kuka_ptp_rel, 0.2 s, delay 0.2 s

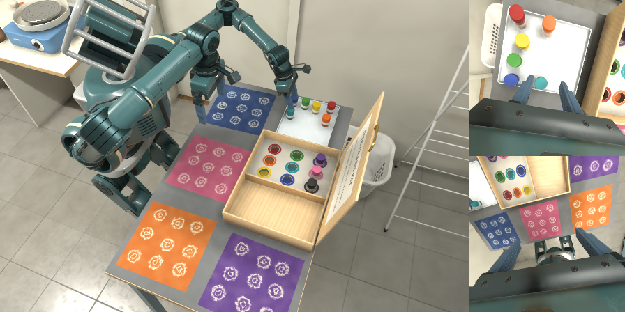R joints 140 16 -97 86 -42 100 -109, 351 -23 405, 0 0 -100, 0 -100 0, 110. L joints 110 72 -115 107 -97 66 -143, 490 369 108, 34 0 -94, 0 -100 0, 50. Torso joints 356. Base. Camera 710 -641 1091, -27 55 -79, 92 38 -5

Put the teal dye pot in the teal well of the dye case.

R: PTP_REL {A1 0.13, A2 -0.09, A3 0.08, A4 -0.29, A5 0.10, A6 0.24, A7 -0.06}
L: PTP_REL {A1 1.73, A2 -0.73, A3 -5.06, A4 -0.17, A5 -0.68, A6 -3.42, A7 0.93}
SET_torso({t1 -1.7})
